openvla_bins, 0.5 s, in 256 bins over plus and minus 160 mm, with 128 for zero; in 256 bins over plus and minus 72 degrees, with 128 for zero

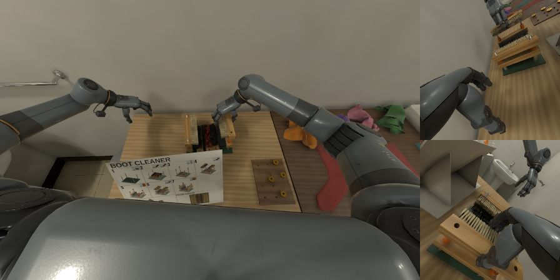R 73 -96 711, 0 50 87, -99 12 -6, 60, tips 18 6 124, 27 82 125, 6 82 124, -14 43 56. L -346 -115 701, 0 50 87, -85 45 -26, 82, tips 17 2 124, 28 -96 125, 6 -96 125, -13 -41 66. Base. Head 4 60. Camera 741, 0 -50 -87

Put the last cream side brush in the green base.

128 130 131 128 128 128 119 126 128 127 128 128 128 128 128 128 128 128 128 128 128 128 128 128 128 219 128 128 128 128 128 128 128 128 128 128 128 128 128 128 128 128 128
